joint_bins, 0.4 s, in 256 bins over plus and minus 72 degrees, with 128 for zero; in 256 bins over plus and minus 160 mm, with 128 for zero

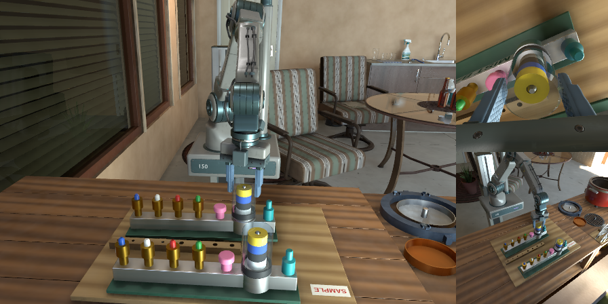R joints -25 31 -20 97 12 54 18, 578 97 936, 1 0 -100, 29 96 0, 59. Torso joints 476. Base. Camera 1330 114 1308, -94 -7 -34, -8 100 0

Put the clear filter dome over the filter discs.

114 132 107 128 142 131 197 131 128 128 128 128
